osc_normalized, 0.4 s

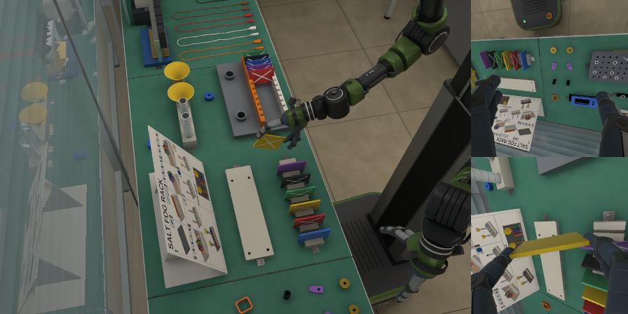R 440 -201 170, 52 -11 -85, -84 12 -53, 101, tips 0 -57 146, 12 54 147, -12 69 147. L 366 339 372, 11 -26 -96, 24 94 -23, 126, tips 0 75 145, 12 -74 147, -12 -74 147. Base. Camera 807 560 1299, -17 -54 -83, -95 30 0

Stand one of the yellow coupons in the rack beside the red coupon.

[0.088, -0.457, 0.011, -0.052, -0.020, 0.089, -0.36, 0.000, 0.000, 0.000, 0.000, 0.000, 0.000, 0.000, 0.000, 0.000, 0.000, 0.003, -0.001, 0.000, 0.000, 0.000, -1.00, 0.000, 0.000, 0.000, 0.000, 0.000, 0.000, 0.000, 0.000, 0.000, 0.000, 0.000, 0.000]
